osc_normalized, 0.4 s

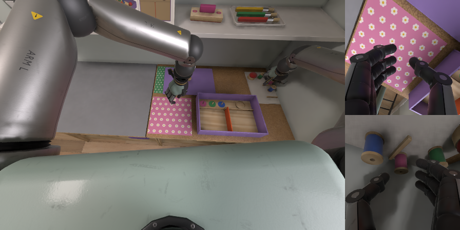R 625 -714 67, 34 -50 -80, 83 55 0, 46, tips 0 -33 145, 23 31 147, 0 31 147, -23 31 146. L 480 -47 123, 10 12 -99, 39 -92 -7, 22, tips 0 21 145, 23 -19 146, 0 -19 146, -23 -19 146. Base. Head -4 64. Camera 117 -7 651, 44 -3 -90, -6 -100 0

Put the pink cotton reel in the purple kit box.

[0.045, -0.081, -0.115, 0.000, 0.000, 0.000, 0.28, 0.000, 0.000, 0.000, 0.000, 0.000, 0.000, 0.000, 0.000, 0.000, 0.000, 0.000, 0.000, 0.000, 0.000, 0.000, 0.000, 0.000, 0.000, 0.65, 0.000, 0.000, 0.000, 0.000, 0.000, 0.000, 0.000, 0.000, 0.000, 0.000, 0.000, 0.000, 0.000, 0.000, 0.000, 0.000, 0.000]
